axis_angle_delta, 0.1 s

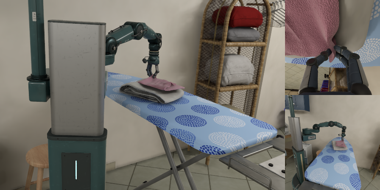R 546 -354 994, 2 -2 -100, 72 70 0, 3, tips 0 -8 122, 10 9 123, -10 8 124. Camera -1167 -163 1385, 95 -8 -29, -6 -100 6

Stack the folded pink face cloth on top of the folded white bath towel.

position: 0.0 0.0 0.0; gripper: 0.3; thumb: 0.0 -0.1 0.0; index: 0.0 0.3 0.0; middle: 0.0 0.0 0.0
